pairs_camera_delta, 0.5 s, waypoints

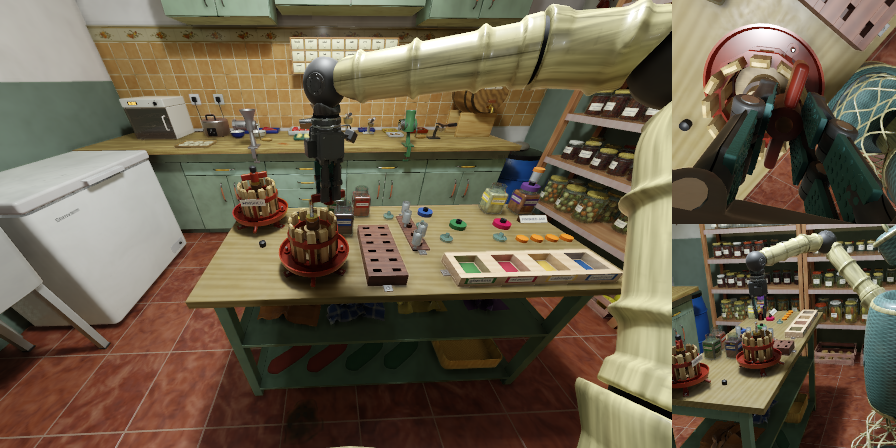R -20 -82 566, 1 84 54, 36 50 -78, 23. Base. Head -9 33. Camera 488, 0 -84 -54

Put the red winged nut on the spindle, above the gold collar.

position x=-44 y=-19 z=-4 rotation rx=-0.1 ry=-12.2 rz=-7.7 grip=-9 | base forward=+0 left=+0 turn_left=+0.0
